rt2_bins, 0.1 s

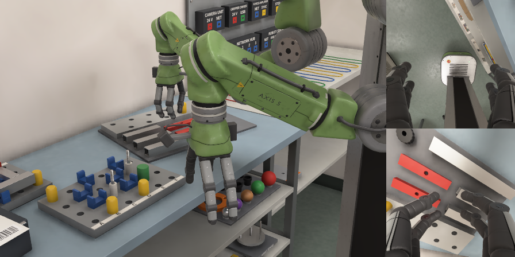R 306 -514 90, 0 1 -100, 59 81 1, 35, tips 18 -26 146, 18 25 146, -18 25 146, -18 -25 146. L 373 109 154, 0 0 -100, 0 -100 0, 126, tips 18 74 147, 18 -74 147, -18 -74 147, -18 74 147. Base. Camera 603 868 606, -24 -90 -38, -96 26 -2

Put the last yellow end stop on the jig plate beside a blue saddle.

0 120 110 128 128 128 105 184 128 128 128 128 128 128 128 128 128 128 128 128 128 128 128 128 128 128 0 128 128 128 128 128 128 128 128 128 128 128 128 128 128 128
